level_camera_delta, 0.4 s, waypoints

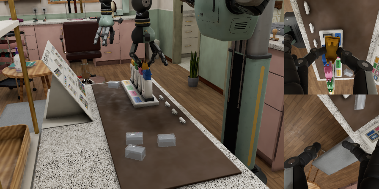R -191 250 1435, 0 100 0, -35 -1 -94, 45, tips 0 -32 145, 23 99 132, 0 30 147, -23 103 129. L 2 267 1023, 2 100 0, -99 2 -10, 17, tips 0 18 145, 23 -84 142, 0 -17 146, -23 -84 142. Base. Camera 1231, -1 37 93, 100 3 0

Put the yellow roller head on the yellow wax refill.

R500500500500500500501t500500500i500505496m500500500r500500500 L484499600501494500485t500473486i500503502m500540476r500504502 B500500500
